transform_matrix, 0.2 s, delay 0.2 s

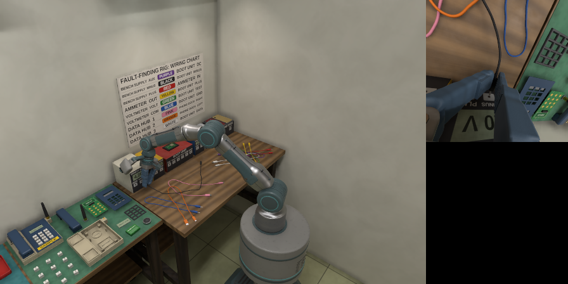R 675 254 51, 3 24 -97, 0 97 24, 8. Base. Camera -455 1008 1087, 56 -66 -51, -77 -64 -1
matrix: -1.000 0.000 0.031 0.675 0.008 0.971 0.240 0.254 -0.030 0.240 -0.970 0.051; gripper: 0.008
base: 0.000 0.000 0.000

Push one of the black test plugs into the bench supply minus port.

matrix: -0.999 -0.001 0.036 0.685 0.008 0.970 0.244 0.254 -0.035 0.244 -0.969 0.052; gripper: 0.007
